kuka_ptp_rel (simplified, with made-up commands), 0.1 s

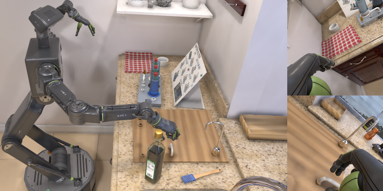R joints 85 66 -82 62 82 -48 8, 606 -549 90, 13 -1 -99, 98 -18 13, 32, tips 15 23 124, 23 70 125, 6 71 125, -10 40 66, -21 39 59. L joints 112 108 -62 131 103 -97 26, 259 403 251, 0 -1 -100, -100 0 0, 96, tips 15 12 123, 21 -106 124, 4 -106 125, -13 -107 122, -28 -104 102. Torso joints 424. Base. Camera 203 -1473 1022, 22 79 -57, 97 -22 7

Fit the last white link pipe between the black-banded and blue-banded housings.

R: PTP_REL {A1 -0.50, A2 -1.62, A3 0.84, A4 -4.16, A5 2.03, A6 0.32, A7 -4.25}
R: GRIP(32.6)
